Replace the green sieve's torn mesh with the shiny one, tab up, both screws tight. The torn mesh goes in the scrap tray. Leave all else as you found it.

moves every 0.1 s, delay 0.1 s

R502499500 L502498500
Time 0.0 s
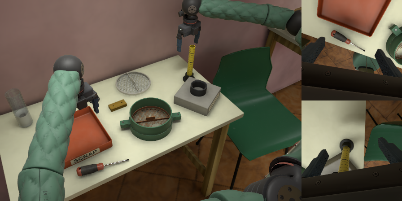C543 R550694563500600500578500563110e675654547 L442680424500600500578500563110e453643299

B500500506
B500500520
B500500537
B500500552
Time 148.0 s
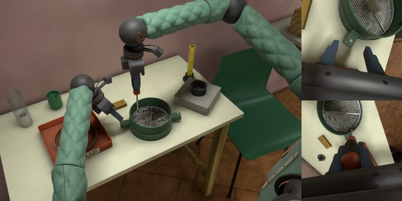C543 R484667456501600500522500402028e586628526 L467713459556582511546480414055e456684329

R471511511 L490503498519521491500
R483509507500501501500 L493503499516516493500
R493505504 L497501499510509496500
R499500501
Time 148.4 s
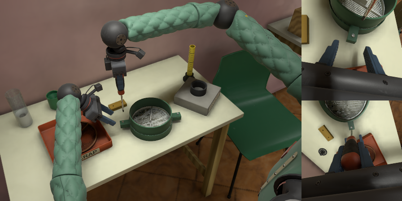C543 R473672460500600500520500402028e582631524 L462715458569571513520499402055e457693330

hold
hold
R501503499e496504498 L507504501
R501510499 L513511502
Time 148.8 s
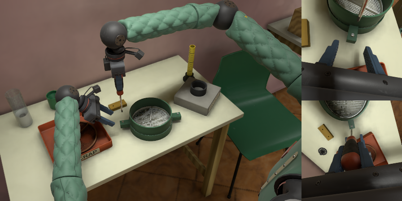C543 R473672460500600500520500402028e581631524 L463715458570571513518500402055e457693330

R502519500 L523521504
R502524500 L528525506
R502522501 L525523505
R501515500 L516514503
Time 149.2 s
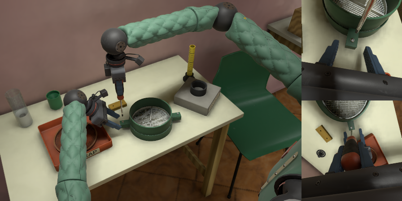C543 R473679460500600500520500402028e581634525 L470723460570571513519500402055e458698329

L510507501
R502501499
R502498500 L502499500
Re495503497
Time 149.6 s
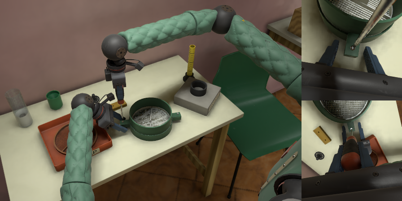C543 R473683460500600500520500402028e581637525 L475727460570571513519500402055e459701329

hold
hold
L501498500500500500460
L501498501500500500460
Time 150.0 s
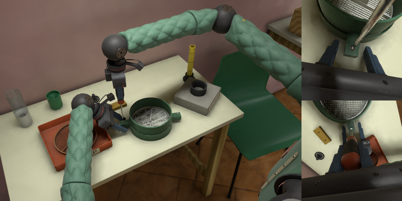C543 R473683460500600500520500402028e581636525 L475728460570571513519500402055e459701329

L501498501500500500460
L502498500500500500460
L502498500500500500474
hold
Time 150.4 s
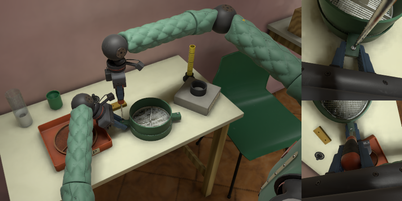C543 R473683460500600500520500402028e581636525 L475728461570570513519500402026e459701329

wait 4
R501500500
R501502501
R502506501
R502507500
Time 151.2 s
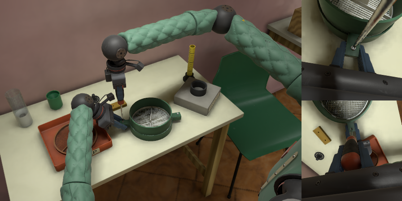C543 R473685460500600500520500402028e581637525 L475728460570570513519500402026e459701329

R502505500
hold
hold
R501501501500522500500e495500496
R501501501500543500500 Le500499505
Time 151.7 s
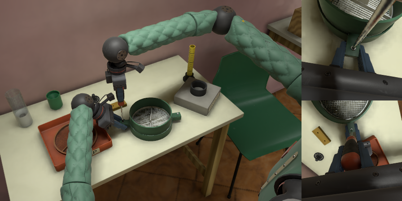C543 R473686460499600500520500402028e581638526 L475728460570570513519500402026e459701329

R502501500500555500500
R502501500501556499500e496494495
R502501500500556499500
R502501501500555499500e496494495
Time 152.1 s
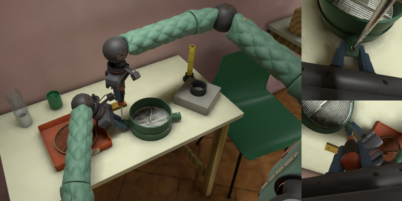C543 R473686460499600500454500411028e582634525 L475728460570570513519500402026e459700329

R502501500500555499500 L501498500
R502501500500556499500e496492494
R503501500500555499500
R503501500500556499500e497491494
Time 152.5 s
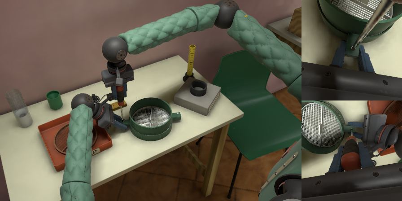C543 R473686460500600500405500468028e582629524 L475728460570570513519500402026e459700329

R502501499500555499500
R502501499500555499500e495492493
R502501499500555499500
R502501499499556499500e496491493
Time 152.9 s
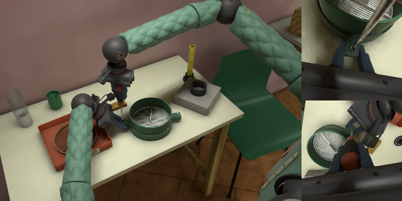C543 R473686460500600500410500544028e583623522 L475728460570570513519500402026e459700329

R502501499499555500500
R502501499499556500500e496490492
R502501499500555500500
R501501499499555499500e495490490
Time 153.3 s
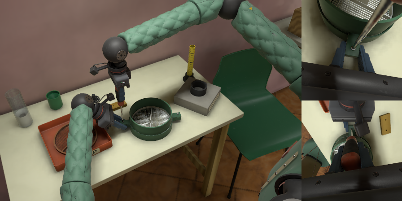C543 R473686460500600500468500595028e584617520 L475728460570570513519500402026e459700329

R501501499499556500500
R501501499499556500500e496488490
R502501499500556500500
R501501499500555500500e495487488
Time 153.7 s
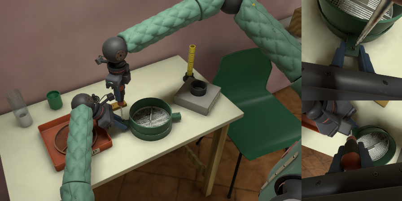C543 R473686460500600500544500590028e585609516 L475728460570570513519500402026e459700329

R501501499500556500500
R501501500499555500500e495486486
R501501500500556501500
R502501500500555501500e495485484
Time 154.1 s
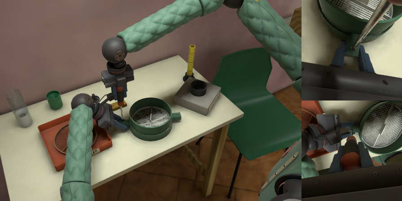C543 R473686460500600500594500533028e585601511 L475728460570570513519500402026e459700329

R501501500500556500500
R501501500500552500500e494486482
R501501500501534500500
hold
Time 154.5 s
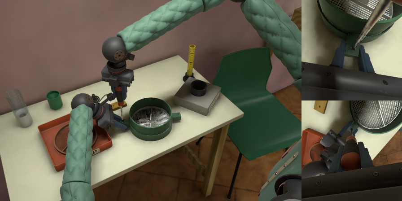C543 R473686460500600499591500458028e586593505 L475728460570570513518500402026e459700329

hold
hold
R502497500
R502493500500497501500
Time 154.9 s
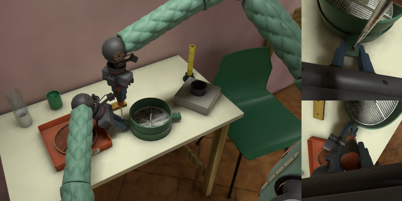C543 R472686460500600500585500448028e586591503 L475728460570570513518500402026e459700329

R502493500500478500500
R502495500500457500500e493524515
R502499500500446500500e491529517
R502498499500443500500e491530516
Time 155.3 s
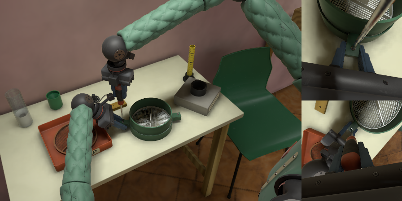C543 R473685460500600500597500475028e586594506 L475728460570570513519500402026e459700329

R502498500500443500500e491531515
R502498500499444500500
R502499500499442500500e491529512
R502499501500442500500
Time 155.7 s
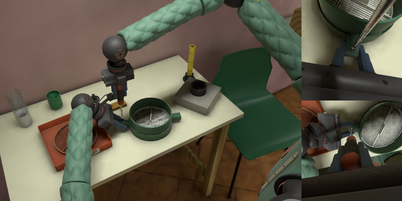C543 R473684460500600499579501562028e586606515 L475728460570570513518500402026e459700329

R501498500500444500500e491525508
R502499500500443500500
R502499500500444500500e491525507
R502499501500443500500
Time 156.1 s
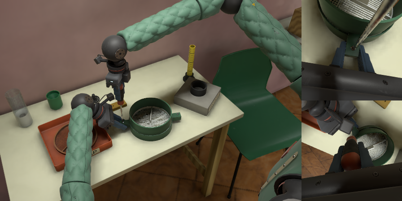C543 R473684460500600499521501598028e585612518 L475728460570570513518500402026e459700329

R502498500500443500500e492523505
R501498500500443500500
R501498500500443500500e492521503
R501499501500443500500
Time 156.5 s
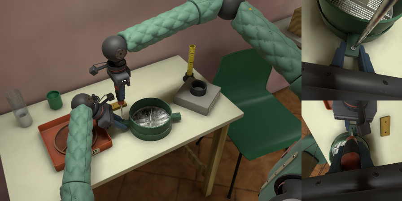C543 R473684460501600500436501577028e583621521 L475728460570570513518500402026e459700329

R502499501500442500500e493520503
R501498500500443501500
R501498500500444500500e493517501
R501498500500443500500
